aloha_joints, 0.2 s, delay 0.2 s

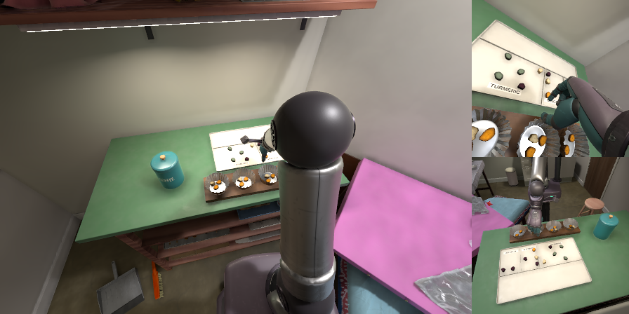R joints -17 24 -21 111 17 10 -7, 564 -2 93, -1 -1 -100, 99 -14 -1, 17, tips 15 24 124, 15 69 125, 7 43 74, -10 40 66, -21 39 60. Torso joints 647. Base. Camera 21 150 691, 67 -3 -74, -5 -100 0
[-0.304, 0.426, -0.366, 1.935, 0.289, 0.177, -0.118, 0.18, 0.015, 0.024, 0.124, 0.015, 0.069, 0.125, 0.007, 0.043, 0.074, -0.010, 0.040, 0.066, -0.021, 0.039, 0.060, 0.647, 0.000, 0.000, 0.000]

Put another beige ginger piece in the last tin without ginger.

[0.246, 0.634, 0.218, 1.590, 0.424, 0.374, -0.835, 0.18, 0.015, 0.024, 0.124, 0.015, 0.070, 0.125, 0.007, 0.043, 0.074, -0.010, 0.040, 0.065, -0.021, 0.039, 0.059, 0.646, 0.000, 0.000, 0.000]
